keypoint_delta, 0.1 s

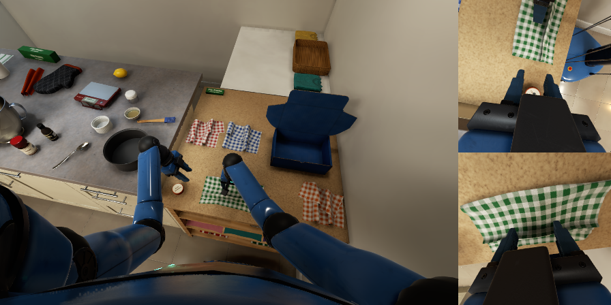R 15 888 398, 1 100 -1, 98 -1 -17, 70. L -187 795 417, 46 88 -6, -13 0 -99, 40. Base. Head 7 56. Camera 948, 0 83 56, 100 0 0

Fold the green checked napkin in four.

R501507502498500501498502503 L500500500 B500500500
